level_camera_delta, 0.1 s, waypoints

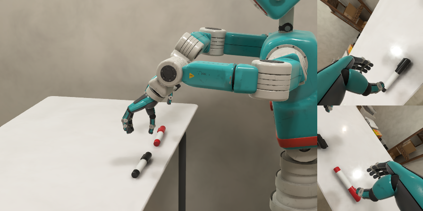R 1 386 1331, 0 99 -15, -100 0 -4, 36, tips 10 8 82, 14 54 83, 3 54 83, -9 54 80, -18 56 72. L -43 392 1125, 0 100 0, 95 0 -30, 36, tips 10 -8 82, 14 -54 83, 3 -54 82, -8 -54 81, -18 -56 72. Camera 1233, 0 29 96, 100 1 0

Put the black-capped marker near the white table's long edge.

R499500500500501500499t500501500i500500500m500500500r500501501l500499500 L499496500501500500499t500500499i500500500m500501500r499500500l500500500
